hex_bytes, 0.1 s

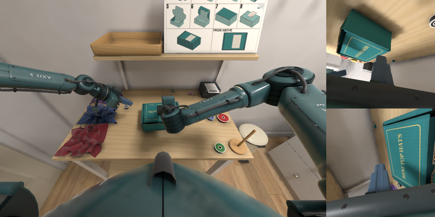R 13 363 384, -8 49 87, 6 87 -48, 0. L -172 382 411, 58 74 33, -47 -2 88, 0. Base. Head 0 46. Camera 527, 0 72 70, 100 0 0

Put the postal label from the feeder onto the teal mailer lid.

8847FD823800800800FFF800800800800800800FFF800800800800800
